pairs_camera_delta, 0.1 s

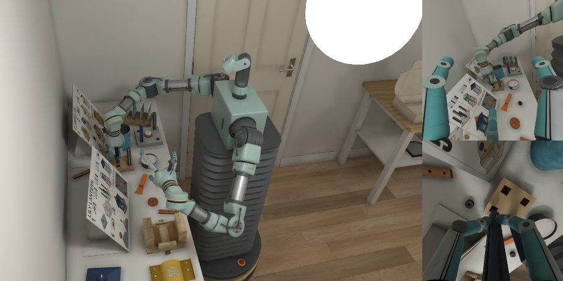R -489 78 1978, -9 76 65, 95 -12 27, 13, tips 0 -11 145, 15 7 146, -14 7 146. L -229 90 1595, -43 -57 70, 89 -39 23, 142, tips 0 82 147, 71 -41 147, -71 -41 147. Base. Camera 1491, 9 -76 -65

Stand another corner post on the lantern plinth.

R: position x=+18 y=-68 z=-33 rotation rx=-0.3 ry=-1.6 rz=+1.8 grip=-13 thumb thumb_x=+0 thumb_y=+7 thumb_z=-4 index index_x=-13 index_y=-4 index_z=-6 middle middle_x=+14 middle_y=-5 middle_z=-6 | L: position x=+0 y=+0 z=+0 | base forward=+0 left=+0 turn_left=+0.0
